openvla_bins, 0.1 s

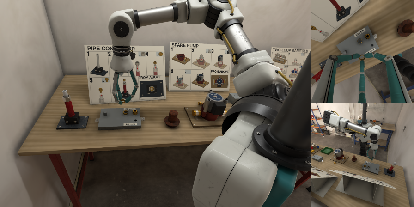R -138 -14 691, -10 80 60, 61 52 -59, 17, tips 0 -15 199, 13 7 199, -12 7 199. Camera 547, 9 -80 -60

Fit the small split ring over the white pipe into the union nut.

114 120 121 128 128 128 3 128 128 128 128 128 128 128 128 128
